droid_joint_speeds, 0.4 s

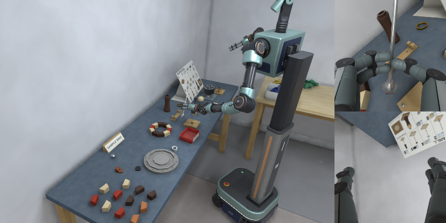R joints 18 26 135 26 -103 -59, 531 -277 455, 72 5 -70, 11 98 18, 126, tips 0 -75 146, 12 74 147, -12 74 147. L joints -28 31 95 38 2 53, 461 394 134, 92 -4 -38, -22 -87 -44, 0, tips 0 10 130, 12 -6 131, -12 -7 131. Torso joints 945. Base. Camera -682 1530 1028, 66 -56 -50, -64 -77 2

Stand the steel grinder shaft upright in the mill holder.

[0.00, 0.00, 0.00, 0.00, 0.00, 0.00, 0.00, 0.000, 0.000, 0.000, 0.000, 0.000, 0.000, 0.000, 0.000, 0.000, -0.17, -0.25, -0.03, 0.04, 0.64, 0.13, 1.00, 0.000, 0.000, 0.000, 0.000, 0.000, 0.000, 0.000, 0.000, 0.000, 0.000, 0.000, 0.000, 0.000]
